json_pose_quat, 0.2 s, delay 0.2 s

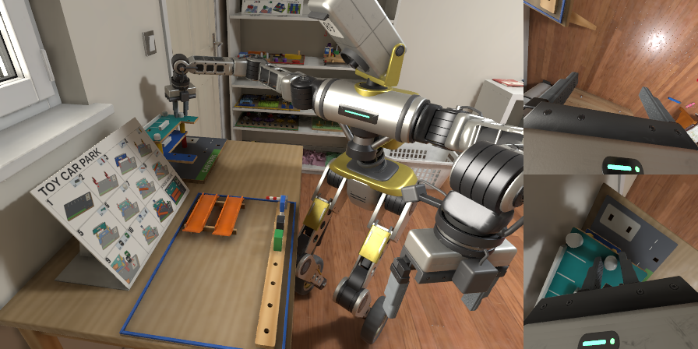R 220 -711 168, -3 -22 -97, -98 19 -2, 30. L 531 347 240, 0 0 -100, -75 66 0, 110. Base. Camera 901 355 613, -64 -57 -51, -67 74 2
{"right": {"position": [0.220, -0.711, 0.168], "rotation": [0.082, 0.632, -0.767, 0.079], "gripper": 0.030}, "left": {"position": [0.531, 0.347, 0.240], "rotation": [0.000, 0.414, -0.910, 0.002], "gripper": 0.110}, "base": [0.000, 0.000, 0.000]}

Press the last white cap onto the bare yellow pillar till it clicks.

{"right": {"position": [0.220, -0.709, 0.179]}, "left": {"position": [0.531, 0.347, 0.241]}}
